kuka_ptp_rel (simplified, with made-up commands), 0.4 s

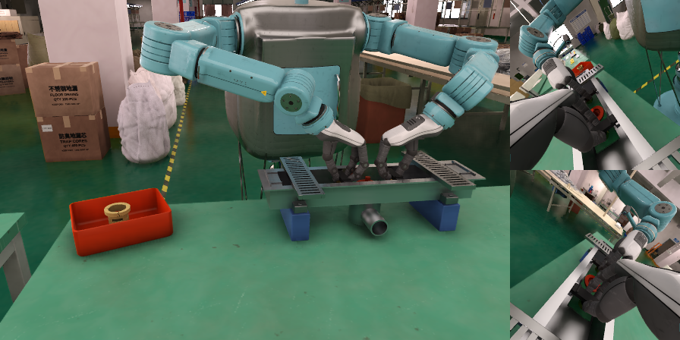R joints 98 36 -106 98 112 -39 -30, 475 -55 115, -7 8 -99, 19 98 6, 11, tips 16 32 124, 26 58 125, 4 59 125. L joints 88 27 -89 77 119 -66 -56, 490 56 115, -14 -1 -99, 15 99 -3, 11, tips 14 -34 124, 16 -59 125, 3 -60 125. Torso joints 287. Base. Camera 1185 -458 438, -90 26 -36, 28 96 -1

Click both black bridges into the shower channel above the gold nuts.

R: PTP_REL {A1 -0.14, A2 -0.11, A3 0.02, A4 -0.21, A5 0.05, A6 -0.01, A7 -0.13}
R: GRIP(0.0)
R: SET_middle({middle_x -0.3, middle_y 1.3, middle_z 0.6})
L: PTP_REL {A1 -0.12, A2 -0.07, A3 0.02, A4 -0.23, A5 0.03, A6 -0.04, A7 -0.18}
L: GRIP(0.0)
L: SET_thumb({thumb_x 0.4, thumb_y 1.1, thumb_z 1.0})
L: SET_index({index_x 0.5, index_y -1.5, index_z 1.0})
